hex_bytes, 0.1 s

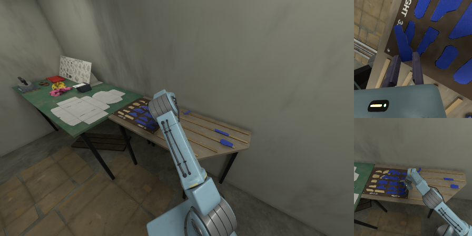R -158 547 681, -51 85 -10, -11 5 99, 26. Head -26 38. Camera 619, 0 62 79, 100 0 0

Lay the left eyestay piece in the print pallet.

8F58D989C728821902AC0800800
